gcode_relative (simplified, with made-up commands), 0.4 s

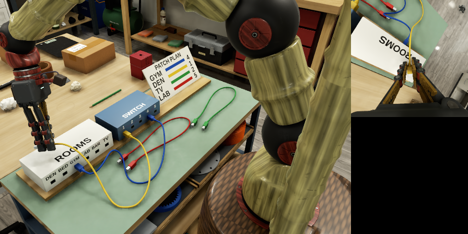R 598 214 118, -28 16 -95, -53 79 29, 13. Base. Camera -49 495 670, 48 -64 -60, -79 -61 0

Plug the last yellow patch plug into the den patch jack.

G91 G1 X-84.8 Y7.1 Z-12.4 A-3.6 B-16.1 C13.8 S0.0
